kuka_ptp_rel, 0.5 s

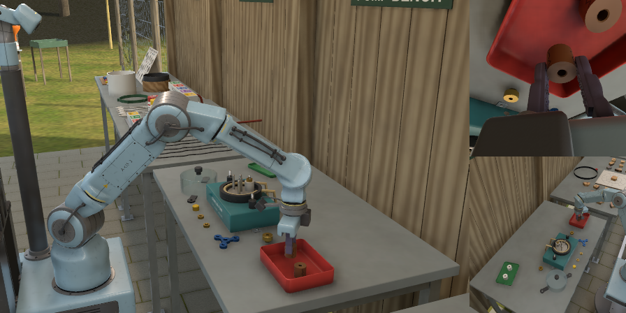R joints 34 39 17 87 -31 67 6, 578 -230 61, -1 0 -100, -62 -79 0, 28. Torso joints 395. Base. Camera 91 -1230 671, 30 90 -32, 95 -32 -1

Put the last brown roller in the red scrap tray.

PTP_REL {A1 -0.31, A2 1.75, A3 -0.53, A4 1.30, A5 0.61, A6 -3.65, A7 1.62}
GRIP(18.3)
